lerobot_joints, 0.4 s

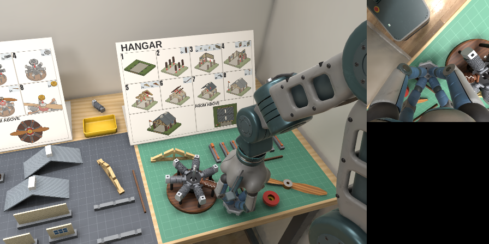R joints 21 -41 11 141 0 28 10, 452 27 40, 0 0 -100, 98 18 0, 13, tips 0 -16 157, 16 0 158, 0 15 157, -15 0 158. Torso joints 574. Base. Camera 48 234 688, 72 -11 -68, -10 -99 5
{"j1.pos": 21.4, "j2.pos": -41.4, "j3.pos": 10.8, "j4.pos": 140.9, "j5.pos": -0.2, "j6.pos": 28.0, "j7.pos": 9.9, "grip.pos": 8, "thumb_x.pos": 0.0, "thumb_y.pos": -16.2, "thumb_z.pos": 156.5, "index_x.pos": 15.8, "index_y.pos": 0.0, "index_z.pos": 157.7, "middle_x.pos": 0.0, "middle_y.pos": 15.5, "middle_z.pos": 157.2, "ring_x.pos": -15.4, "ring_y.pos": 0.0, "ring_z.pos": 157.6, "t1.pos": 574.3, "forward.pos": 0.0, "left.pos": 0.0, "turn_left.pos": 0.0}

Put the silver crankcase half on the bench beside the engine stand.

{"j1.pos": 23.5, "j2.pos": -44.6, "j3.pos": 13.1, "j4.pos": 140.1, "j5.pos": -0.2, "j6.pos": 26.3, "j7.pos": 11.1, "grip.pos": 0, "thumb_x.pos": 0.0, "thumb_y.pos": -12.7, "thumb_z.pos": 154.8, "index_x.pos": 7.5, "index_y.pos": 0.0, "index_z.pos": 153.6, "middle_x.pos": 0.0, "middle_y.pos": 9.5, "middle_z.pos": 154.2, "ring_x.pos": -7.2, "ring_y.pos": 0.0, "ring_z.pos": 153.6, "t1.pos": 574.5, "forward.pos": 0.0, "left.pos": 0.0, "turn_left.pos": 0.0}
